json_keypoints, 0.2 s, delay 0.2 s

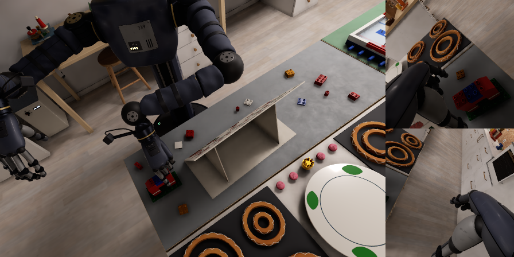R 610 -226 334, 0 0 -100, 97 25 0, 96, tips 15 -12 123, 21 106 124, 4 106 125, -13 107 122, -28 104 102. L 601 54 127, 1 0 -100, -90 -43 -1, 68, tips 15 10 124, 15 -103 124, 6 -44 74, -10 -41 66, -22 -39 59. Base. Camera 893 267 796, -55 -12 -83, 4 98 -17
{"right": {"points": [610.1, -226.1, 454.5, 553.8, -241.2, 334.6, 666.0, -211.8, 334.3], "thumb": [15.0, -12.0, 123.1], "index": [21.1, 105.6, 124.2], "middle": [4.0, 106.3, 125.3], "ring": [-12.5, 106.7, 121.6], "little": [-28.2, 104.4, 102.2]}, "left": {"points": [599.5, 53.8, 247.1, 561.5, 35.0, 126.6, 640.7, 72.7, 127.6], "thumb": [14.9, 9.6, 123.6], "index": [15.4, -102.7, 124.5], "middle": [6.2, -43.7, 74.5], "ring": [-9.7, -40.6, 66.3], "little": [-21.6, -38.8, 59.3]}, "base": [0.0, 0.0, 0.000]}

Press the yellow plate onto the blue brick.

{"right": {"points": [610.0, -225.9, 454.5, 553.7, -241.0, 334.6, 665.9, -211.5, 334.3]}, "left": {"points": [611.6, 56.0, 271.5, 587.2, 48.2, 151.1, 637.5, 70.2, 152.0], "thumb": [15.5, -12.8, 111.3], "index": [16.0, -77.1, 107.8], "middle": [5.9, -43.9, 74.1], "ring": [-9.8, -40.6, 66.4], "little": [-21.4, -38.7, 59.3]}, "base": [0.1, 0.0, 0.000]}
